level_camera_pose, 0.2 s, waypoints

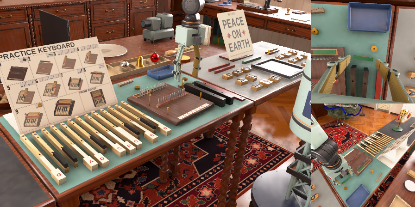R 171 565 1430, -1 100 -1, 80 1 60, 106. Base. Camera 624, 2 45 89, 100 -3 0
R543641608499600499580501560106 B500500500

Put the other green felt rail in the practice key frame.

R543642608500600500580500560106
